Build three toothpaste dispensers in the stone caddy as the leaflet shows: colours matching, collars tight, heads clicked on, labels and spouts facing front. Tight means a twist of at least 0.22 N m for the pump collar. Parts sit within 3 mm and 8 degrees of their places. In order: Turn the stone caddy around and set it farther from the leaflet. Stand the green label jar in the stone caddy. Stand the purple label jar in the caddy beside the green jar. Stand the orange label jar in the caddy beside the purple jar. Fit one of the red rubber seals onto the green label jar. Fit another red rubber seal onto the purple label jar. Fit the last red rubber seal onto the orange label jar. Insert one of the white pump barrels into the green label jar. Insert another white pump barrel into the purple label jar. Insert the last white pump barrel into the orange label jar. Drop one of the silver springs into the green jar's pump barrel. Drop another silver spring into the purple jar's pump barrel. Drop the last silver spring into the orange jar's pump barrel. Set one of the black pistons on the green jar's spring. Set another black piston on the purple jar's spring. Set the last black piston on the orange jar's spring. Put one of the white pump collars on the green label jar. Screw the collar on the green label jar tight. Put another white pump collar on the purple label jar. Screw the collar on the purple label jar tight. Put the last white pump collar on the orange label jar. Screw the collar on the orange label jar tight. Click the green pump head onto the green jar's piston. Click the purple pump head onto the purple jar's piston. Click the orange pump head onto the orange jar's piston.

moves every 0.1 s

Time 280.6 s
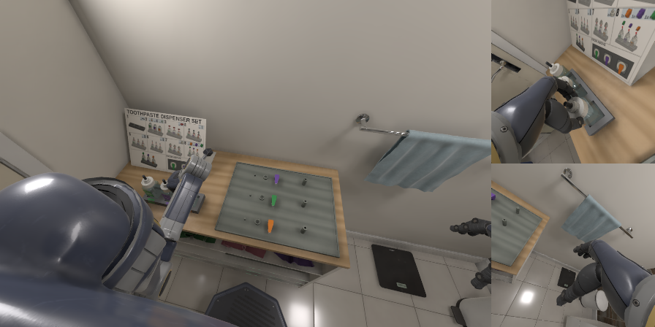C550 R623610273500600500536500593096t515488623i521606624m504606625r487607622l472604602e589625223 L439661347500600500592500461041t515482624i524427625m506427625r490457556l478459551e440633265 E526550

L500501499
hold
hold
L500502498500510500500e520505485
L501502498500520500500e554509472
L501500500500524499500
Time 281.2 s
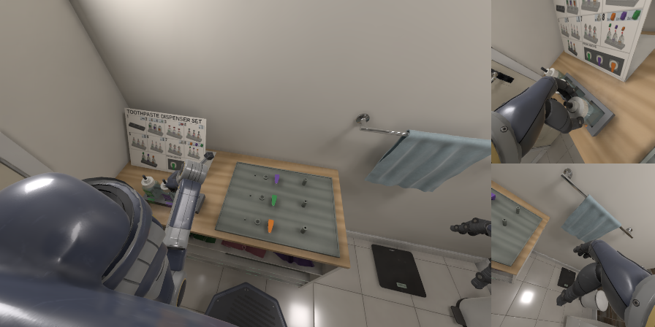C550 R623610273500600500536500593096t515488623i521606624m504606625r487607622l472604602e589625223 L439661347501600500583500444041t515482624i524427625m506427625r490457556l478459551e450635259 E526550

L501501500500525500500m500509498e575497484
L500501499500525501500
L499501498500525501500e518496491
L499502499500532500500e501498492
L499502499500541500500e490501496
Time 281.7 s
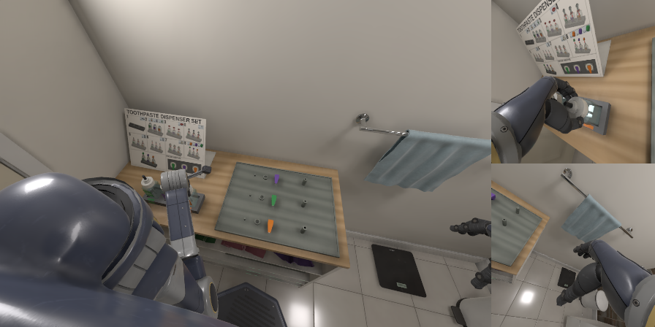C550 R622610273500600500536500593096t515488623i521606624m504606625r487607622l472604602e589625223 L439661347500600500541500409041t515482624i524427625m506427625r490457556l478459551e470633252 E526550

L499502499500546500500
L500502499500549499500
L499502499500550499500
L499502499500550500500
L499502499500550500500
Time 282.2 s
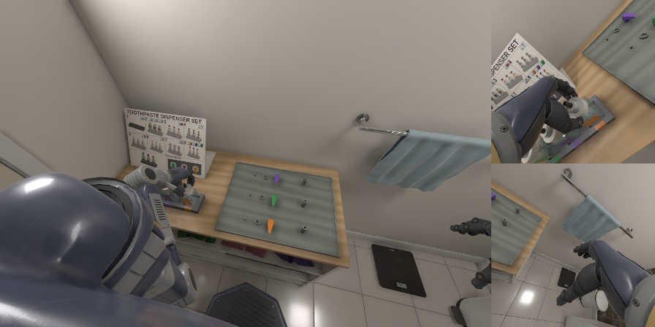C550 R623610273500600500536500593096t515488623i521606624m504606625r487607622l472604602e589625223 L439661347499600501452500412040t515482624i524427625m506427625r490457556l478459551e457635259 E526550

L500501499499550500500
L500501499499550500500e449489527
L500501499500550499500
L499502499500550499500e453480530
L500501499500550500500
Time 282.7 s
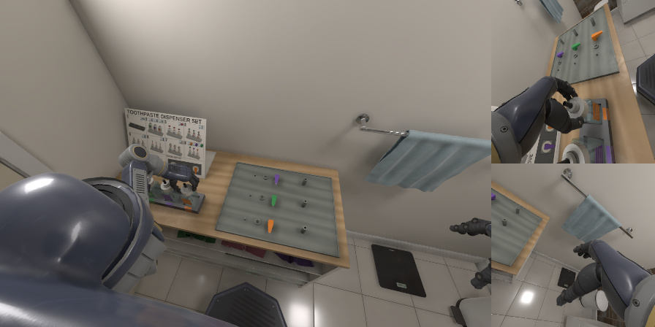C550 R623610273500600500536500593096t515488623i521606624m504606625r487607622l472604602e589625223 L440661348500600501401500487040t515482624i524427625m506427625r490457556l478459551e431629274 E526550

L500501498500550500500
L501501499500550500500e469471536
L500501499500550500500e464462536
L499501499500550500500e467456537
L499501499499536500500e480465529
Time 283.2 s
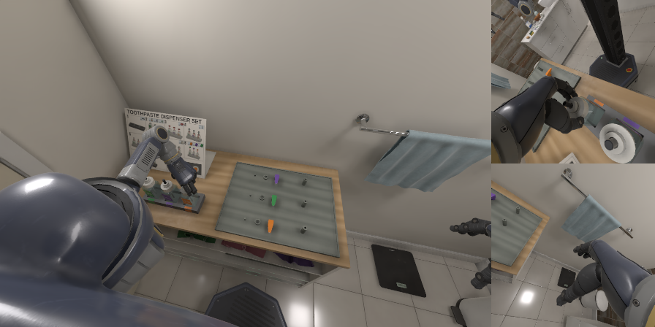C550 R623610273500600500536500593096t515488623i521606624m504606625r487607622l472604602e589625223 L440661347500600500430500571040t516483624i524427625m506427625r490457556l478459551e413611293 E526550

L499501499499516500500
Lt499481496m500508498
hold
L500499499
hold
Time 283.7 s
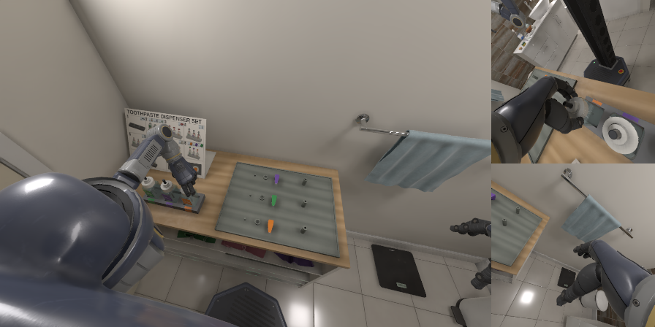C550 R623610273500600500536500593096t515488623i521606624m504606625r487607622l472604602e589625223 L440661347500600500435500576041t515483624i524427625m506427625r490457556l478459551e411607297 E526550

L500500499
hold
hold
L500499499
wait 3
L500500499500499500500t500487498i499507499m500505499
L500501499501497500500t500497500i500502500m500501500e496497499
L500501499501490500500t500501500i500499500m500499500e493497495
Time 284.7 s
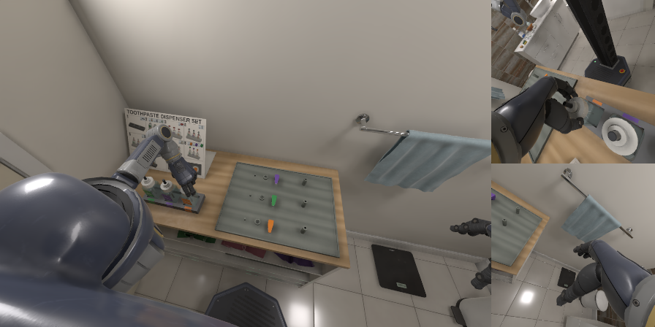C550 R623610273500600500536500593096t515488623i521606624m504606625r487607622l472604602e589625223 L440661347500600500432500574042t515484624i524427625m506426626r490457556l478459551e410606296 E526550

L499501499500481500500t500502500i500497500m500498500
L499501500500466500500t500503500i500496500m500497500
L500500499500454500500t501505500i500494500m500494500r500500501l500500501e500521461
L500499498500449500500t501503500i500494500m500493500r500500503l500501504
L500499498501448500500m500496500r500501503l501503504e520532453
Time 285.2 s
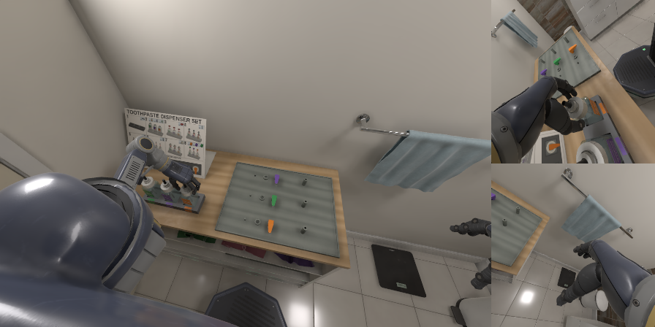C550 R623610272500600500536500593096t515488623i521606624m504606625r487607622l472604602e589625222 L440662347500600500400500506055t515488624i524419625m506419626r490458558l478459553e410615280 E526550

L500499499501448499500r500502506l500501504e537537456
L501499500500448499500i499500500r500502505l500500503e560540465
L501499501500448500500r500500504l500500503e579537476
L501499500500448500500r500500502e584526483
L500500498499448500500r500500502l501500502
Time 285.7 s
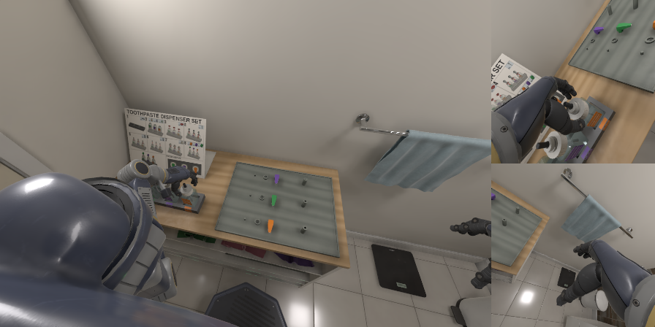C550 R623610273500600500536500593096t515488623i521606624m504606625r487607622l472604602e589625223 L440661348501600501442501419055t515488624i523418625m506418626r490459564l478461558e444634262 E526550

L499501497499448501500
L499501498499449501500e549499479
L500500498499450501500r500500501l500500501
L501500499499453501500
L501500501500455501500
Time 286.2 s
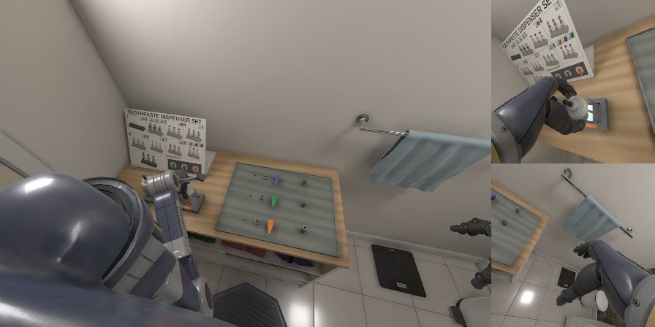C550 R623610273500600500536500593096t515488623i521606624m504606625r487607622l472604602e589625223 L439662347501600499534499406055t515488624i523418625m506418626r490460566l478461559e467634252 E526550

L501500501500457501500
L501500500500458500500
L501500500500457500500
L500501500499454500500
L499501500499456500500e448497547
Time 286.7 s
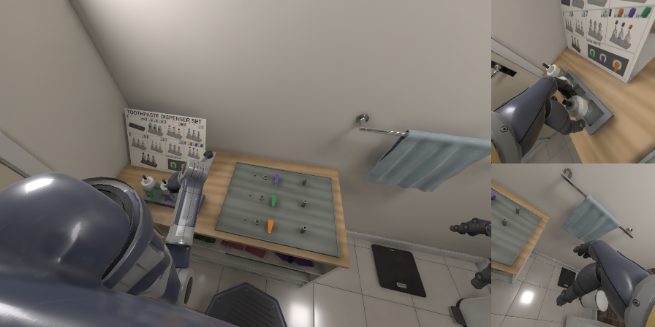C550 R623610273500600500536500593096t515488623i521606624m504606625r487607622l472604602e589625223 L439662347501600501593499463055t515488624i523418625m506418626r490460566l478461560e454635260 E526550

L499499500500473501500
L499499500499491501500
hold
hold
hold
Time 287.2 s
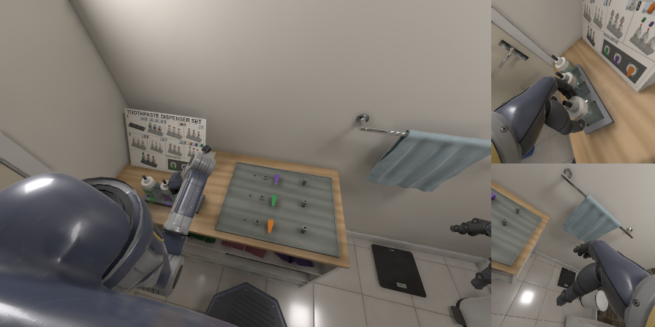C550 R622610273500600500536500593096t515488623i521606624m504606625r487607622l472604602e589625223 L439662347500600500598500478055t515488624i523418625m506418626r490460566l478461560e446634268 E526550

hold
hold
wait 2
Lt500495500i500504500m500505500
L500500499500501500500t500488500i500511500m500511500
L500500500500504500500t500495500i500502500m500503499r500500499
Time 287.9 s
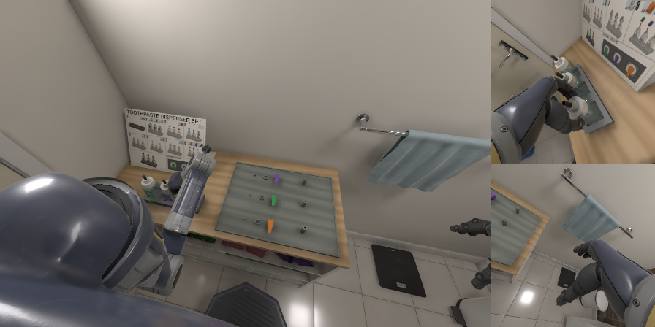C550 R623610273500600500536500593096t515488623i521606624m504606625r487607622l472604602e589625223 L439662347500600500597500477045t515483624i523423626m506424626r490460566l478461560e446634268 E526550

L499500500500508500500i500502500m500501500r500501500
L499500499500518499500t500495499i500503499m500504499r500500499
L500500499500529499500t500488498i500508499m500508498r500500497l501500498
L501500499501537500500t500482496i499510498m500511497
L501500499501541500500r500500497l501500497
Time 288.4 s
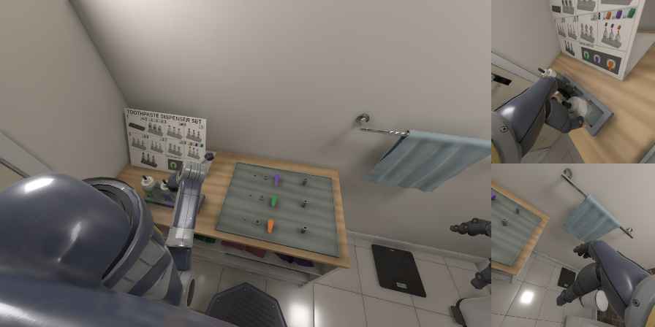C550 R623610273500600500536500593096t515488623i521606624m504606625r487607622l472604602e589625223 L439662347501600499579499439041t516481624i524426625m506425625r490460564l479460558e459635256 E526550

L500500499501543500500t500482497r500500497
L499500499501544500500r500500497l500500498
L499500499501545500500r500500497l500500498
L499500499501546500500
L499500500501548500500t500482496r500499497l500499498
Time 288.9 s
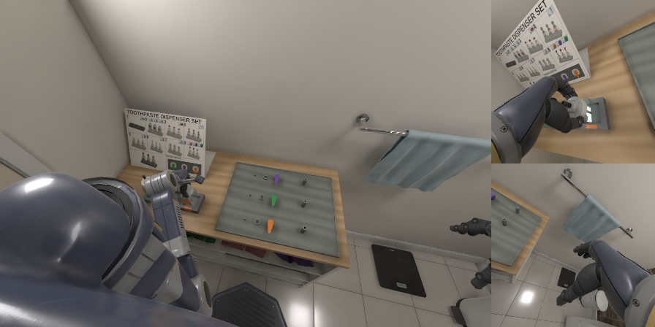C550 R623610273500600500536500593096t515488623i521606624m504606625r487607622l472604602e589625223 L439662347500600499507499400040t516481624i523426625m506425625r490460559l479460555e466634253 E526550

L499500500501550500500
L500500500501551500500l500499498
L500500500500551500500
L500500500500551499500r499499499l500499498e449493527
L500500499500551499500
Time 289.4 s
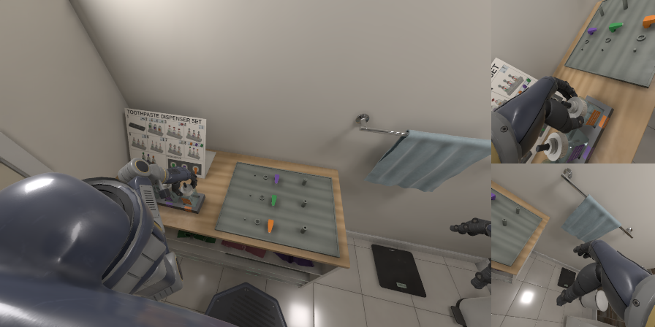C550 R623610273500600500536500593096t515488623i521606624m504606625r487607622l472604602e589625223 L440662348500600500422500437040t516482624i523427625m506426625r490459557l478459552e444634267 E526550

L500500498500550500500
L500500499500550500500r500498499
L500500499499551500500
L501500499500551500500e467473536
L501500499500551500500e464466534
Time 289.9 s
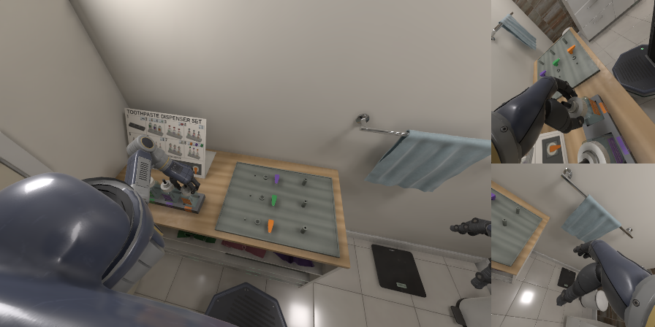C550 R623610273500600500536500593096t515488623i521606624m504606625r487607622l472604602e589625223 L440662347500600501404500528040t516482624i523427625m506426625r490457556l478458551e424623285 E526550

L500500499500550500500e464459535
L500500499499542500500e474462531
L500500499499522500500
L500500498500506500500
Lt498481496
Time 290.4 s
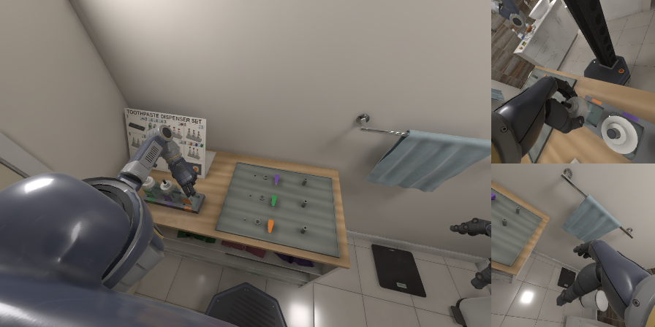C550 R623610273500600500536500593096t515488623i521606624m504606625r487607622l472604602e589625222 L439662347500600500435500576040t517482624i523427625m506426625r490457556l478458551e413609296 E526550

hold
hold
Lt499489498i500505499m500506499e497496502
L501500499500497500500t500498500i500501500m500501500
L500500500500490500500t501501500i500499500m500499500e492494496
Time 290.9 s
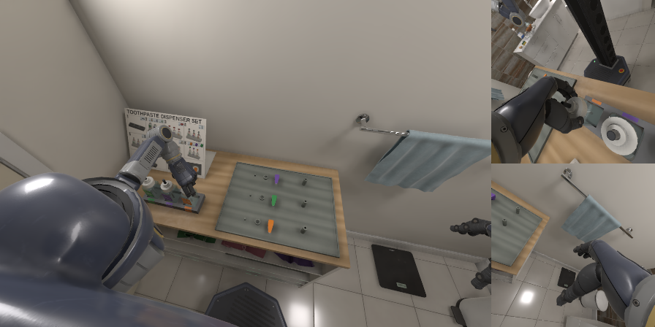C550 R623610273500600500536500593096t515488623i521606624m504606625r487607622l472604602e589625223 L440662347500600500434500575042t515483624i524426625m507426625r490457556l478458551e412608296 E526550

L500500500500481500500t501502500i500497500m500498500e487494490
L500500499500467500500t500503500i500496500m500497500
L500499498500454500500t500505500i500494500m500494500r500501501l500501501e498520461
L499499498500449500500r500500503
L499499499500448500500t499502500r500501504l501502505
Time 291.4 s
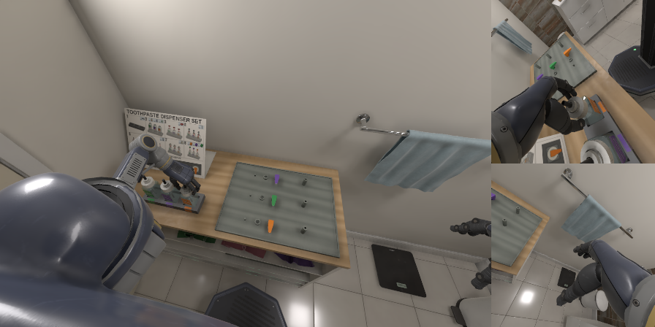C550 R623610272500600500536500593096t515488623i521606624m504606625r487607622l472604602e589625222 L440662347500600500401500516054t516488624i524420625m507419625r490457557l478459552e410614280 E526550

L501499499500448499500r500503505l501501504e536537455
L502499500501448499500r500502506e562543463
L501499501501448500500l501501503e581539474
L500499500500448501500r500500502e586528483
L500500498499448500500r500500502l500501502e580515485
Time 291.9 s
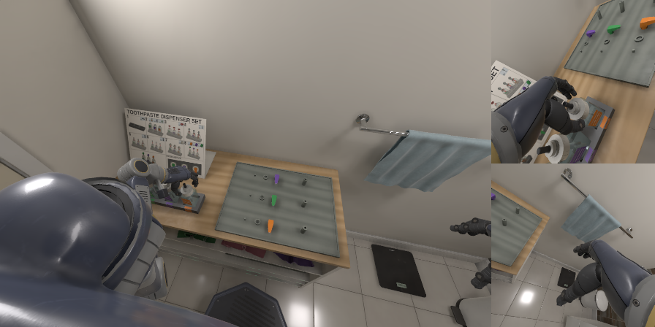C550 R623610273500600500536500593096t515488623i521606624m504606625r487607622l472604602e589625223 L440662348501600501434501425055t515489624i524419625m507418625r490460564l479461557e444634262 E526550

L499501497499448500500l500500502
L499501497498448501500
L499500498499449501500
L500500499500453501500
L501500500500456501500
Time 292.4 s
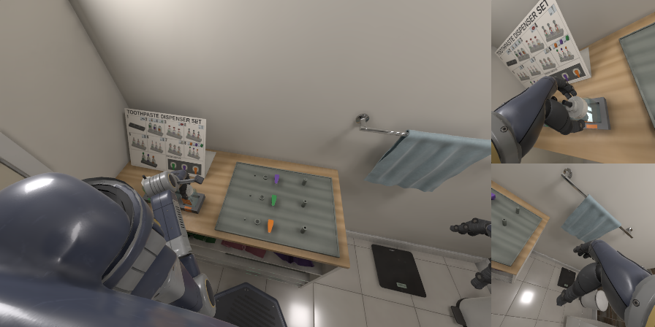C550 R623610273500600500536500593096t515488623i521606624m504606625r487607622l472604602e589625223 L439662347501600500526500403055t515489624i524419625m507418625r490460566l479461559e469634252 E526550

L501500501500457501500
L502501501499457500500
L501501501499457500500
L499501500500456500500
L498500499500457500500
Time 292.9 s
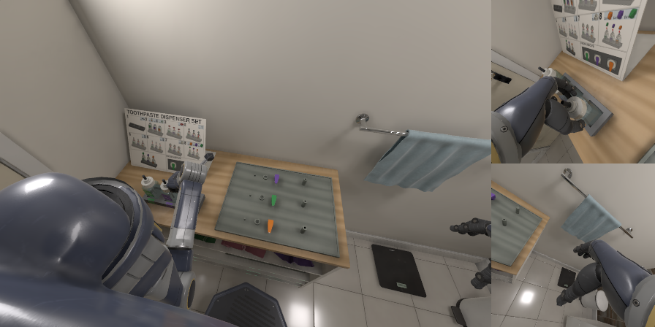C550 R623610273500600500536500593096t515488623i521606624m504606625r487607622l472604602e589625223 L439662347501600501589500454055t515488624i524419625m507418625r490460566l479461559e453635260 E526550

L499499499499472501500
hold
hold
hold
hold
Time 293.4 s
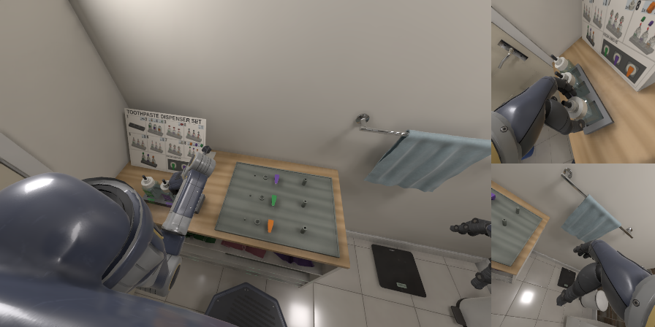C550 R622610273500600500536500593096t515488623i521606624m504606625r487607622l472604602e589625223 L439662347500600500597500478055t515488624i524419625m507418625r490460566l479461559e444634268 E526550

hold
L499500500t500492500i500508500m500508500
L499500500500501500500t500498500i500501500m500501500
L500500499500504500500t500492499i500504500m500504499r500500499l500500499
L500499499500508500500t500496500i500505500m500505500r500500501l500500501
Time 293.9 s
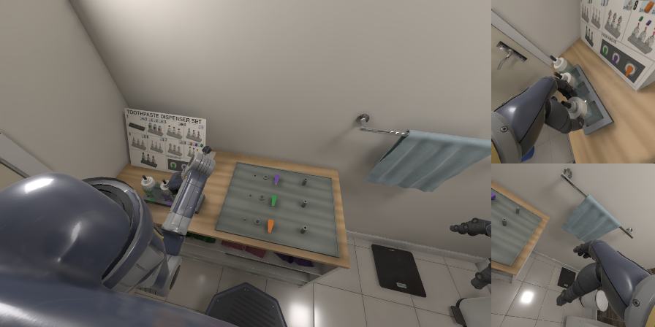C550 R623610273500600500536500593096t515488623i521606624m504606625r487607622l472604602e589625222 L439662347500600500597500475047t515484624i524422625m507422625r490460566l479461559e445634267 E526550

L500500499500518499500t500496500i500505500m500505500r500500501l500500501
L499500499500528499500t500501500i499500500m499500500
L501500499500536500500t500492499i499502500m500502499r500500499l501499499
L501500499501542500500t500485497i499506499m500506498r500500497l501500497e549498471
L500499499501544500500t500481497i500509499m500509498l501500497
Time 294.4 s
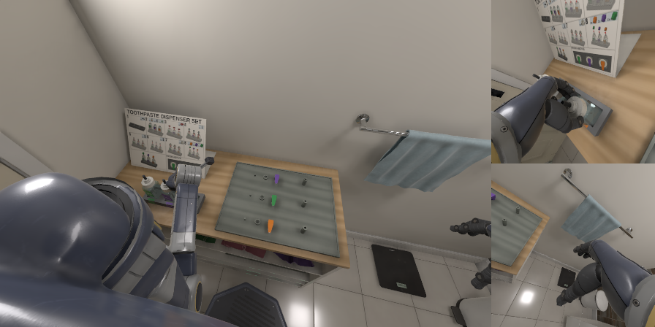C550 R623610273500600500536500593096t515488623i521606624m504606625r487607622l472604602e589625223 L440662348501600499569499427042t516481624i523425625m506424625r490460565l479461559e463634254 E526550

L499500499501544501500t500483497r500500497l501500497
L498500499501544500500t500482496i499510498m500510497r500500497l501500497
L499500499501545500500r500500497
L499500500501547500500r500500497l500500498
L499500500501550500500
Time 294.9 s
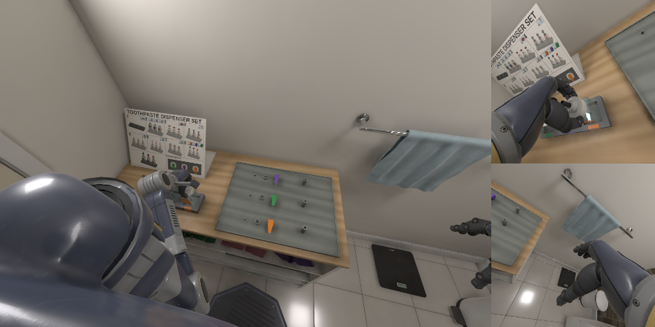C550 R623610273500600500536500593096t515488623i521606624m504606625r487607622l472604602e589625223 L439662347500600499490499401040t515481624i523426625m506425625r490460561l479461554e463635255 E526550

L500500500501552500500m500509498r500499497l500499498
L500500500500553500500
L500500500500553499500e448492529
L500500500500553499500r500499498l500499499
L500500499500553500500
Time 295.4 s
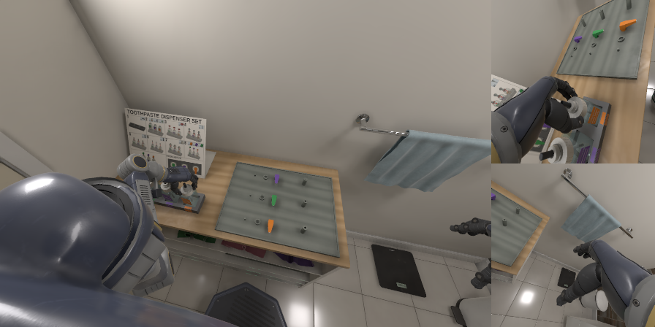C550 R623610273500600500536500593096t515488623i521606624m504606625r487607622l472604602e589625223 L440663347500600500411500455040t516482624i523427625m506426625r490459558l479460552e439632270 E526550

L501500499500553500500
L501500499500553500500r499499499l500499499
L501500499500553500500e468472537
L501500499499550500500t495481496i500508499m500507498r499499499e466467534
L499500498499531500500t490480496m500505499
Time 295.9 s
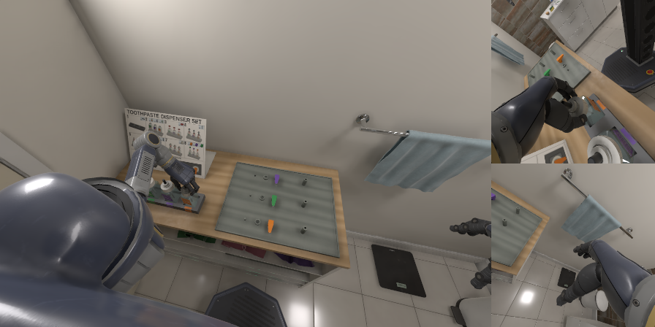C550 R623610273500600500536500593096t515488623i521606624m504606625r487607622l472604602e589625222 L440663347500600501413500549039t525481624i523426625m505428625r490458556l478458551e420619289 E526550

Lt485481496i500509499
hold
L500500498500502500500t484482495m502506498
hold
hold
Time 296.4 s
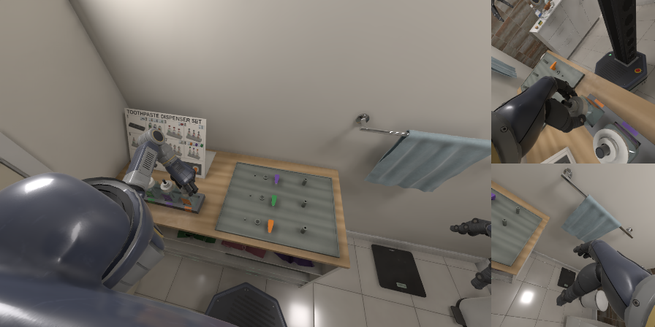C550 R623610273500600500536500593096t515488623i521606624m504606625r487607622l472604602e589625222 L439663347501600500417500556039t521481624i523425626m505427625r489457556l478458551e419617291 E526550

L501500498500506500500e493492505
L501500498500511500500e489487508
L500500499500513500500e490486510
L501499500500513500500e492488510
hold
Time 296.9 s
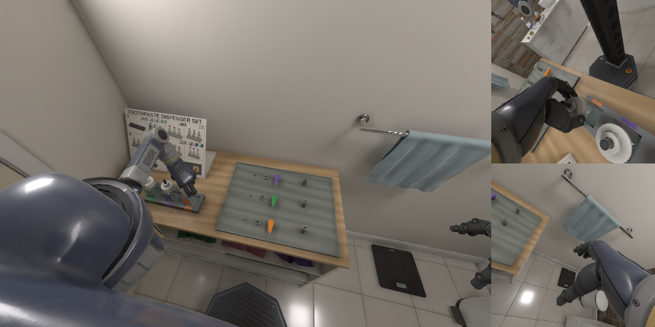C550 R623610273500600500536500593096t515488623i521606624m504606625r487607622l472604602e589625223 L439663347500600500427500568039t520480624i524426625m506426625r489457556l478458551e415612294 E526550

L502499500501504500500
hold
Li500508498
L502499501500502500500
L502499501500508500500e496491508
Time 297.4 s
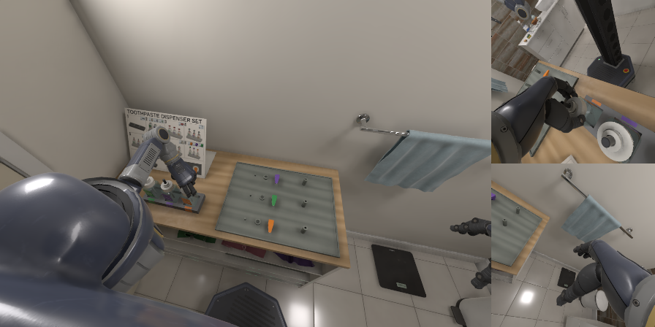C550 R623610273500600500536500593096t515488623i521606624m504606625r487607622l472604602e589625223 L439663347500600500428500570039t520480624i524427625m506426625r489457556l478458551e414611294 E526550

L502499500501513500500e493486511
L502499500501511500500
hold
Li500506499m502508498
L503499501
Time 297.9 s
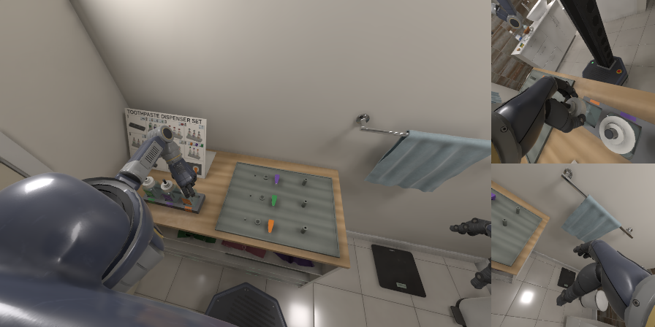C550 R623610273500600500536500593096t515488623i521606624m504606625r487607622l472604602e589625223 L439663347500600500437500578038t521480624i524428625m506425625r489457556l478458551e412608297 E526550

L501499499500500500500
hold
hold
hold
L504499501t491485497i500504500m500508499
L505499502501502499500t496494499i500501500m500503499e498495505
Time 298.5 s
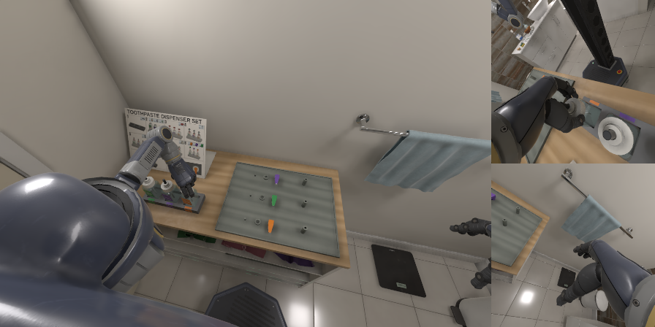C550 R623610273500600500536500593096t515488623i521606624m504606625r487607622l472604602e589625223 L439663346500600499436500577038t520480624i525428625m507425625r489457556l478458551e412608296 E526550

Lt500501500i500499500m500499500e496493505
L505497502501502500500t499502500i500498500m500498500
L510488500501499500500t497503500i500497500m500497500e493491502
L518481498502496499500t497503500i500496500m500496500e487486500
L535485497503492497500t496505500i499492500m500495500r500500503l500501503e494495497
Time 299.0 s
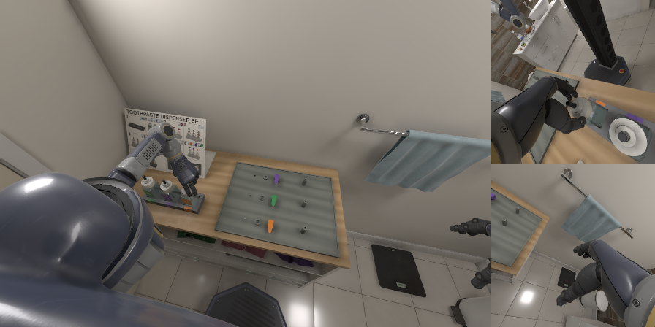C551 R623610273500600500536500593096t515488623i521606624m504606625r487607622l472604602e589625222 L443658346500600501435499576047t520485624i526424625m507421625r489457556l478458551e408603297 E526550

L553495496504489495500t495505500m499496500r500501504e506510496
L561502497505487494500t496503500i499496500r500502507l501502506e513519493
L562505498506486494500i499499500l500501503
L562507498507484494500r500499503l500500503
L562509498508484494500r500500502l500500502
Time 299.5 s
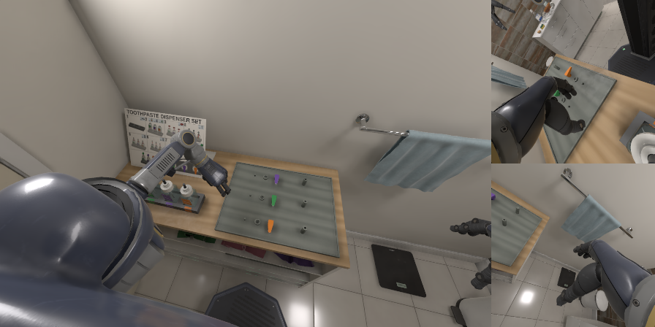C550 R623610273500600500536500593096t515488623i521606624m504606625r487607622l472604602e589625222 L475659346509599512418500558056t515489624i524418625m506418625r490459563l478460557e414613293 E526550

L562510498508484495500r500500502
L561511498508483495500
L561513498509484496500r500500501l501500501
L562514498509485497500r500501501
L561515498508487497500
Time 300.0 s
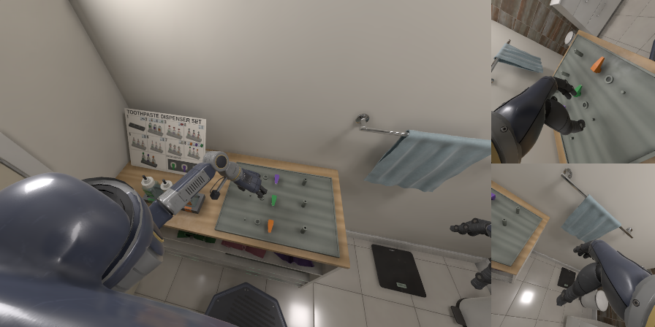C550 R623610273500600500536500593096t515488623i521606624m504606625r487607622l472604602e589625223 L510666346510595529405500531056t515489624i524418625m506418625r490459565l479460559e429624287 E526550

L557517498507489497500l500501501
L545518499505493498500
L532516499503496499500
L516509500
L503503500
